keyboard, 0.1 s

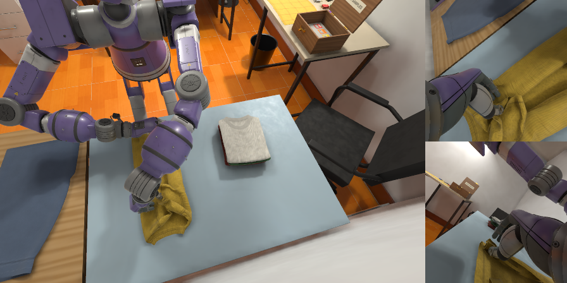R -173 724 442, 60 79 13, 77 -62 16, 20, tips 15 29 124, 21 64 125, 4 64 125, -12 65 122. L -176 718 158, 39 91 11, 88 -41 23, 20, tips 15 -29 124, 21 -64 125, 4 -65 125, -13 -65 122. Base. Camera 758, 3 88 48, 100 -4 0

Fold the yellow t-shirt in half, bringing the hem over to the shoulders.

R> a7 r2 s2 j1 index 0 1 0 ring 0 1 0 L> a6 r2 s2 j1 middle 0 -1 0 ring 0 -1 0
